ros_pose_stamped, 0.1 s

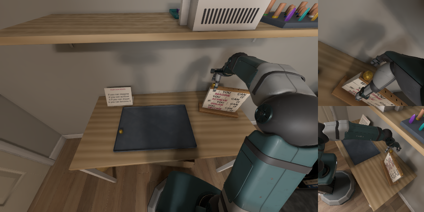R 683 122 1008, 0 0 -100, 98 18 0, 96, tips 15 -9 124, 21 103 125, 4 104 125. Base. Head 26 49. Camera 11 207 1437, 60 28 -75, 43 -90 0
pose: {position: {x: 0.6831, y: 0.1223, z: 1.0077}, orientation: {x: 0.642, y: 0.767, z: 0.000, w: 0.003}}
gripper: {position: 0.0960}
thumb: {thumb_x: 0.0155, thumb_y: -0.0093, thumb_z: 0.1236}
index: {index_x: 0.0212, index_y: 0.1031, index_z: 0.1249}
middle: {middle_x: 0.0041, middle_y: 0.1045, middle_z: 0.1254}
base: {forward: 0.0000, left: 0.0000, turn_left: 0.000}
head: {pan: 0.445, tilt: 0.848}

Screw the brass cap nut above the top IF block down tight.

pose: {position: {x: 0.6817, y: 0.1231, z: 1.0077}, orientation: {x: 0.586, y: 0.809, z: -0.026, w: 0.049}}
gripper: {position: 0.0713}
thumb: {thumb_x: 0.0155, thumb_y: 0.0057, thumb_z: 0.1246}
index: {index_x: 0.0212, index_y: 0.0891, index_z: 0.1259}
middle: {middle_x: 0.0041, middle_y: 0.0925, middle_z: 0.1254}
base: {forward: 0.0001, left: 0.0000, turn_left: 0.000}
